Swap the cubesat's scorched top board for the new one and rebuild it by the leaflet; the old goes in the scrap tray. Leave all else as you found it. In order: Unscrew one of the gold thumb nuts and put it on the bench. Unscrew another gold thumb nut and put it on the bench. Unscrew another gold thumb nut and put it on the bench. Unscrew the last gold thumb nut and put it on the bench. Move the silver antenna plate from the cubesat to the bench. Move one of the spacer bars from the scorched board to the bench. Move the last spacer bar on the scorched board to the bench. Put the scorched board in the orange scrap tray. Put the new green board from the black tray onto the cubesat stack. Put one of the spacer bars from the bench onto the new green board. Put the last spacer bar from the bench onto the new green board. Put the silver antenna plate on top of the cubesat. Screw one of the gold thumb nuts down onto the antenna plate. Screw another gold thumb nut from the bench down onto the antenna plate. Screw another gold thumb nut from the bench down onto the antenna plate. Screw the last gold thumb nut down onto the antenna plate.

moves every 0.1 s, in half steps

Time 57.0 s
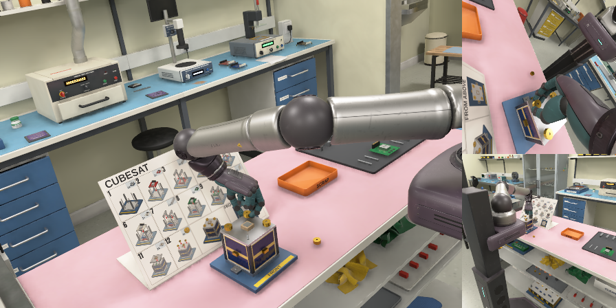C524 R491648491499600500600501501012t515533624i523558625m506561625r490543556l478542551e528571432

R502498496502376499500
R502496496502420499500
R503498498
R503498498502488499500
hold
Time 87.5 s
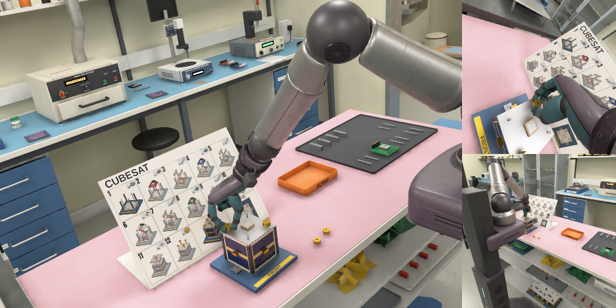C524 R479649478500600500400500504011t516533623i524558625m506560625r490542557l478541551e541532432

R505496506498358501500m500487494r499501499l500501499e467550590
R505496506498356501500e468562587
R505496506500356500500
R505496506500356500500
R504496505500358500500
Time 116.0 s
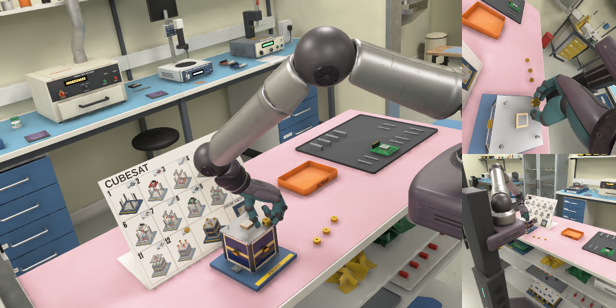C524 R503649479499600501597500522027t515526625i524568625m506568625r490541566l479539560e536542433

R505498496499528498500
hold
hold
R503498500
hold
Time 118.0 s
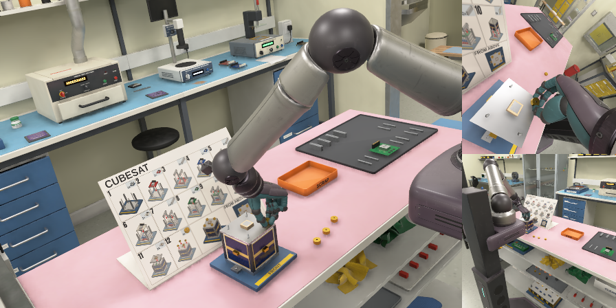C524 R504649478500600500557500582006t514536623i524563626m505551622r490540563l479539557e541534424

R500496500500356500500t503518493i497484494m500495498l501501498
R499496498500356500500t503518493i497483494r500500497l501501498
R496498498501356502500t503519493r500500497l500500498
R496498495500358503500
R497498492498360501500r500501497l500500498
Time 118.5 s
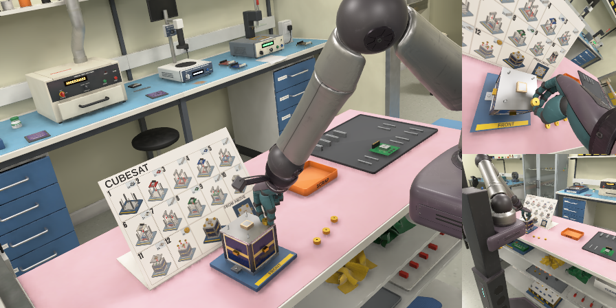C524 R504648480500600501457499590006t513536623i524562625m505551623r490540559l479540554e550526414

R497498490497358500500e481546462
R497498490498356501500e463552498
R497498490498354501500t505519492i497483494m500494497r500501499l500501498e451548542
R499498488497354502500e447544572
R498498487497354502500e448540591
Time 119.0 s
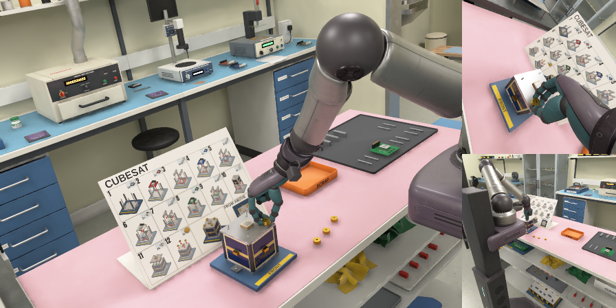C524 R504648481501600501400501507006t513536623i524562626m505551623r490542557l478541551e543535416

R502498486496354501500r499501499e454542595
R504498485496354501500e460546590
R505498486496354501500t506522492i497485495m500495498e464552579
R506498488497356500500e469556566
R506498491496356498500e473558550
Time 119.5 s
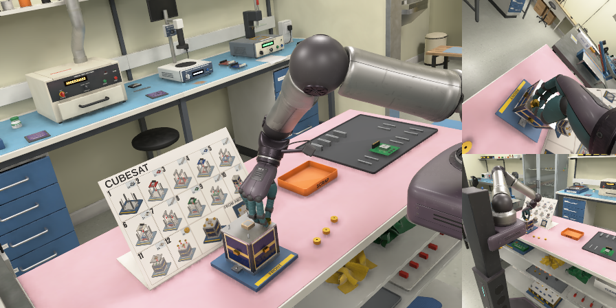C524 R503648479499600501446501416006t512533624i524559625m505549623r490543556l478541551e534545433

R507498492498356497500t508524491i498488495m500497498e476558535
R508498494498356497500e478560521
R508498497499356498500e482556503
R508498497499356498500e485554484
R506498498499356498500t508525490m500498499
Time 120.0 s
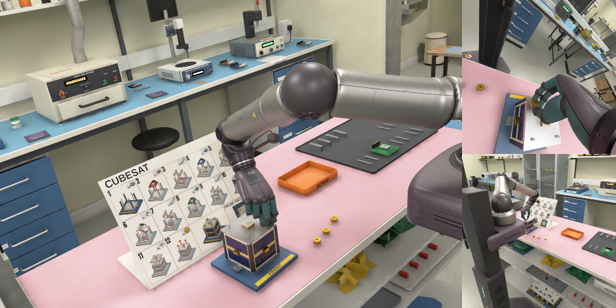C524 R503648478499600500548501412006t513533624i524560625m505549623r490543556l478541551e530556436

R506500498499356498500
R504500499500358497500
R506498501502358499500t507524491i497485495e510524407
R504498502502356499500
R504498502502356499500
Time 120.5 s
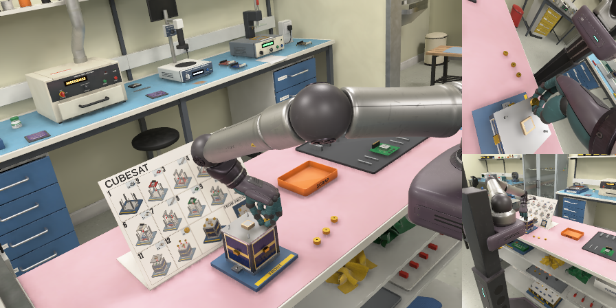C524 R503648478499600500600500499006t515535623i525562626m505550623r490543556l478541551e532561420

R503500500502356499500t506522491i496482493e546500371
R501498502502382499500e543510388
R500498503502426499500
hold
hold
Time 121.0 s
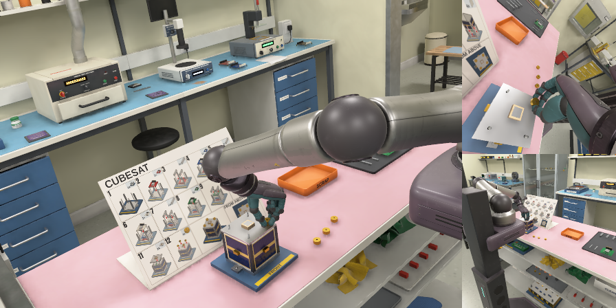C524 R504648478501600500581499559006t515536623i524563626m505550623r490543556l478541551e539562401

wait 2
Rt503511497i498490497m500499500
R497498502500506503500t500499500i500499500m500499500
R497500502500510503500t500498500i500502500m500502500
R497500502500518503500t500496500i500504500m500504500
R497500502501532502500t500491500i500508499m500515500r500499502l500499501
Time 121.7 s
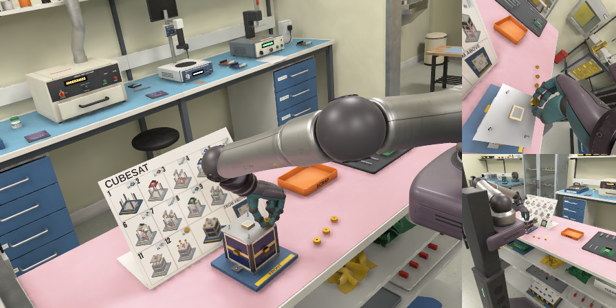C524 R504648478501600500583499556011t515533623i524565626m505552624r490543556l478541551e538562401

R498500504501550502500i499507499m501518501r501497503l501498505
R501500504501584502500t500495501i500502499m501519501r500498506
R502500503498616501500i500498500m501510501r500499504
R502500503498638501500m500500501r500500503
R502498503498646501500i500498500r500500502l500500502
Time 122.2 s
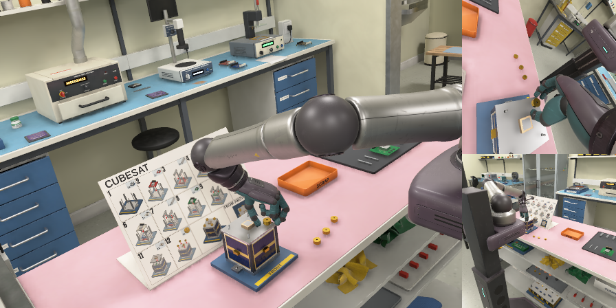C524 R503648479500600501600500496029t514526624i524569626m506572625r490540562l479539556e532565417

R502498503498650501500m500496500r500500502
R503496500498650501500r500500502e493462598
R504496499496650501500r500500502l500500502
R504496499496650501500r500500502
R504496499497650502500r500500502
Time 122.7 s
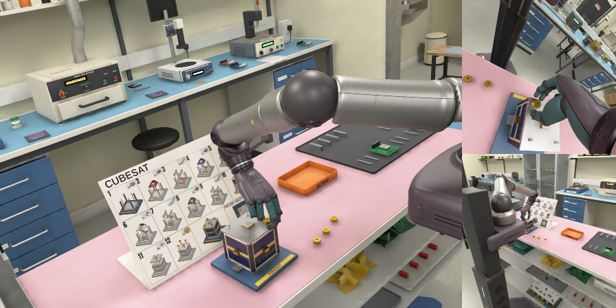C524 R504649479500600501542500409027t515526625i524568625m506568625r490540565l478539559e530558436

R502496499498650501500l501500501
R502496499498648501500
R502496499498648501500e521444472
R504496499498648501500
R504498499500648503500
